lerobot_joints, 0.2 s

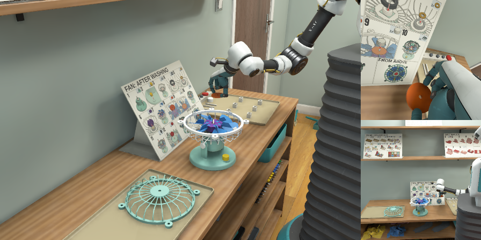R joints 1 27 102 -10 -107 98, 346 -473 149, 5 0 -100, -20 -98 -1, 29, tips 16 16 107, 16 77 108, 6 45 63, -11 43 56, -22 42 51. Torso joints 455. Base. Camera 1281 449 627, -57 -71 -41, -78 63 -2
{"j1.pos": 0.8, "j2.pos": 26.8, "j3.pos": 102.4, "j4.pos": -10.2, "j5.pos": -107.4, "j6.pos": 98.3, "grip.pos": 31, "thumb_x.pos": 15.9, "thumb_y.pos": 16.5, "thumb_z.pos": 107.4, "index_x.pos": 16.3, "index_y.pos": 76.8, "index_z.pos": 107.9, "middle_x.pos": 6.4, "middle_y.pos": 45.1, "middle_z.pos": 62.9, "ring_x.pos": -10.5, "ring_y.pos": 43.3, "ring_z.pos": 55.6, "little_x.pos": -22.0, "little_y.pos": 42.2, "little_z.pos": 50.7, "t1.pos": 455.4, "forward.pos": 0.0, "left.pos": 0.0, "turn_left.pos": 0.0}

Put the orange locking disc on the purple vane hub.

{"j1.pos": 8.6, "j2.pos": 18.7, "j3.pos": 99.4, "j4.pos": -19.3, "j5.pos": -107.7, "j6.pos": 89.6, "grip.pos": 15, "thumb_x.pos": 16.0, "thumb_y.pos": 21.5, "thumb_z.pos": 106.3, "index_x.pos": 17.0, "index_y.pos": 71.1, "index_z.pos": 106.6, "middle_x.pos": 6.4, "middle_y.pos": 45.1, "middle_z.pos": 62.9, "ring_x.pos": -10.3, "ring_y.pos": 42.8, "ring_z.pos": 55.7, "little_x.pos": -21.6, "little_y.pos": 42.2, "little_z.pos": 50.7, "t1.pos": 455.4, "forward.pos": 0.1, "left.pos": 0.1, "turn_left.pos": 0.0}
